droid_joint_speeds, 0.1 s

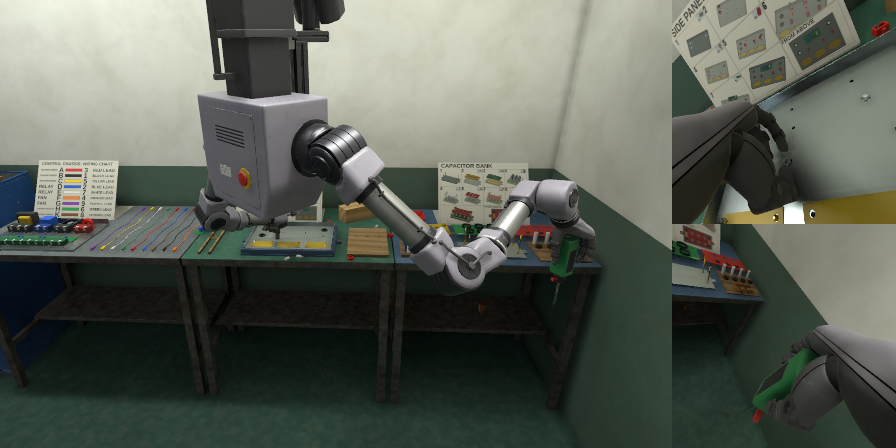R joints 20 43 94 35 -77 14, 554 -532 1063, 0 0 -100, 98 -21 0, 35, tips 17 21 124, 23 71 126, 5 71 126, -13 68 121, -32 65 109. L joints -9 27 82 -11 -57 74, 387 554 805, 2 3 -100, -48 -88 -4, 8, tips 16 -30 108, 22 -63 109, 5 -43 74, -11 -40 66, -27 -38 60. Torso joints 552. Base. Camera -552 -862 1599, 62 68 -40, 74 -68 -1

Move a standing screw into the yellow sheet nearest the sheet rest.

[0.00, 0.00, 0.00, 0.00, 0.00, 0.00, 0.79, 0.000, 0.000, 0.000, 0.000, 0.000, 0.000, 0.000, 0.000, 0.000, 0.000, 0.000, 0.000, 0.000, 0.000, 0.000, 0.01, -0.02, -0.06, -0.02, 0.05, 0.01, 0.92, 0.000, 0.000, 0.000, 0.000, 0.000, 0.000, 0.000, 0.000, 0.000, 0.000, 0.000, 0.000, 0.000, 0.000, 0.000, 0.000, 0.000, 0.000, 0.00]
